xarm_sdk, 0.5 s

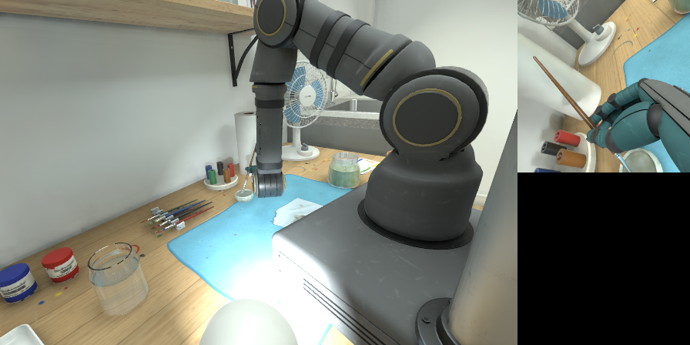R 519 -16 852, 99 10 -8, 6 -91 -40, 3, tips 13 32 104, 20 48 105, 6 47 106. Base. Camera -58 366 1128, 75 -54 -39, -60 -80 -6
arm.set_servo_cartesian([518.7, -15.6, 851.5, -101.4, -65.8, -73.6])
arm.set_gripper_position(31)
arm.move_thumb(13.0, 31.9, 104.4)
arm.move_index(20.2, 47.9, 105.4)
arm.move_middle(5.7, 46.9, 105.6)
base.move(0.0, 0.0, 0.0)

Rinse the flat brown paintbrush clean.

arm.set_servo_cartesian([518.2, -14.0, 851.0, -101.4, -65.8, -73.7])
arm.set_gripper_position(0)
arm.move_thumb(13.0, 37.6, 102.6)
arm.move_index(19.6, 44.7, 104.3)
arm.move_middle(5.5, 44.6, 104.6)
base.move(0.1, 0.0, 0.0)
